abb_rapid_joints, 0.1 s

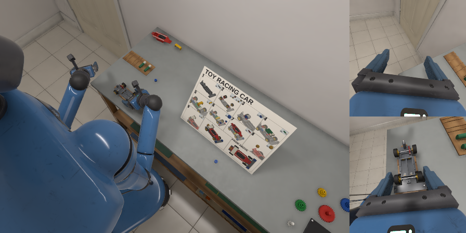R joints -17 -3 117 44 -84 127, 427 52 31, 17 77 -62, 98 -21 0, 80. L joints -6 -14 138 -40 -84 -139, 438 319 100, 58 58 -57, 71 -71 0, 94. Torso joints 557. Base. Camera 35 -433 1002, 37 22 -90, 47 -88 -2
T_ROB_R: MoveAbsJ [-17.2,-3.0,116.5,43.7,-83.7,126.5], vmax, fine, tool0;
T_ROB_R: g_MoveTo 79.9;
T_ROB_L: MoveAbsJ [-6.4,-14.3,138.5,-40.1,-84.1,-139.3], vmax, fine, tool0;
T_ROB_L: g_MoveTo 94.0;
Set_torso [556.6];
Set_base [0.0,0.0,0.0];

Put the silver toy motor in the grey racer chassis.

T_ROB_R: MoveAbsJ [-17.2,-2.7,117.4,43.6,-84.6,127.4], vmax, fine, tool0;
Set_base [0.2,0.1,0.0];
